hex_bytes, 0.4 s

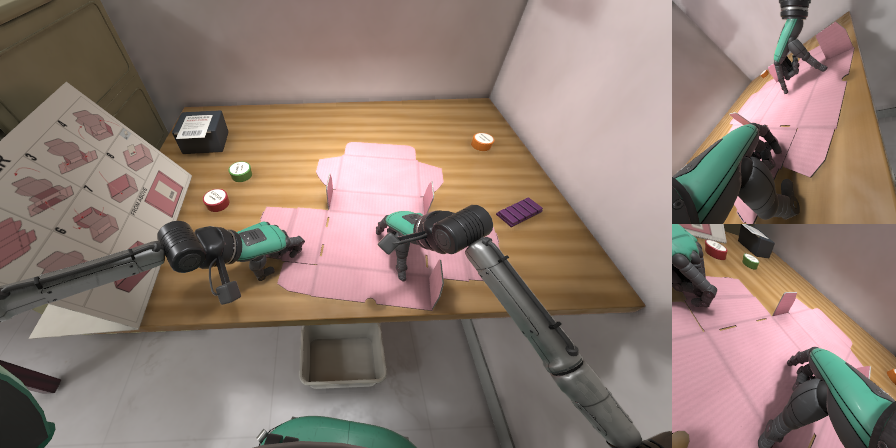R 108 516 353, -10 99 -2, -30 -2 95, 73, tips 15 -13 122, 15 107 123, 6 44 74, -10 40 66, -21 39 60. L -118 528 331, 14 98 12, -78 19 -60, 24, tips 16 -20 106, 16 -75 108, 6 -43 74, -10 -40 66, -21 -39 60. Base. Head 8 45. Camera 528, -1 77 64, 100 1 0

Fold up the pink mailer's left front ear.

80080080080080080064B8008008007F37E580980080080080080080080080080088C7647CE800800800BC5800800800800800800800800800800800800800800800800800800800800
